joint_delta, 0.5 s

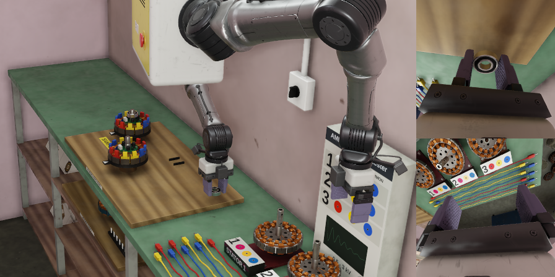R joints -43 121 -12 126 72 -30 56, 301 -447 1135, 0 0 -100, 0 -100 0, 94. L joints 18 39 -92 107 18 -68 7, 166 158 860, 0 0 -100, 98 21 0, 39. Torso joints 619. Base. Camera -350 -1648 1893, 24 88 -42, 97 -24 4

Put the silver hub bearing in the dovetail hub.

R500500500500499500501500 L460649488683439470532461
